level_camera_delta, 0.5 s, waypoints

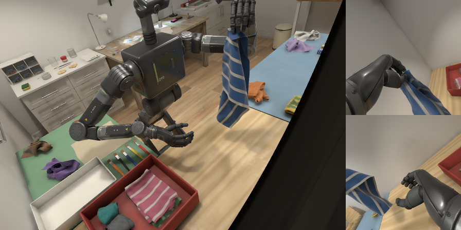R -39 617 623, 94 9 33, 33 0 -94, 46, tips 15 17 125, 21 77 125, 4 78 125, -12 78 122, -27 80 109. L 175 257 715, -23 73 -64, 24 68 69, 0, tips 16 -46 121, 21 -59 125, 4 -58 125, -12 -53 122, -27 -55 109. Base. Camera 1619, -11 64 76, 99 17 0

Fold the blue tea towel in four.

R500500499500500500501t500500500i500501500m500500499r500500500l500500500 L492475506496499501501t501488495i499512496m500505498r500499500l500499500 B500500500
